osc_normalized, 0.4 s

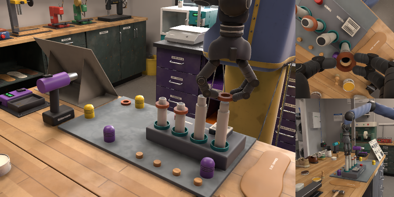R 725 184 1106, 0 1 -100, -58 82 1, 34, tips 0 -29 158, 15 28 160, -15 28 160. Base. Camera 1459 473 1428, -73 -56 -39, -61 79 0

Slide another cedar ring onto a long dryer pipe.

[0.001, 0.004, -0.044, 0.010, -0.009, 0.001, 0.74, 0.000, 0.000, 0.000, 0.000, 0.000, 0.000, 0.000, 0.000, 0.000, 0.000, 0.000, 0.000]
